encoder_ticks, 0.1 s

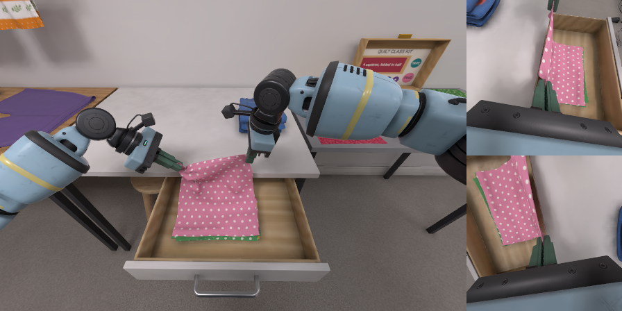R joints 131 20 -94 83 94 -76 -28, 603 -47 858, 14 17 -97, 99 0 14, 2. L joints 93 42 -50 89 98 -75 -58, 594 162 835, 9 -70 -71, -99 2 -14, 2. Torso joints 293. Base. Head 0 42. Camera 232 0 1201, 74 0 -67, 0 -100 0
3534,2281,979,2988,3114,1179,1725,2,3105,2526,1483,3065,3163,1195,1385,2,293,0,0,2048,2048,2526

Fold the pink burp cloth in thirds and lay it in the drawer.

3533,2280,979,2987,3112,1180,1725,0,3105,2525,1483,3061,3162,1194,1384,0,293,0,0,2048,2048,2525
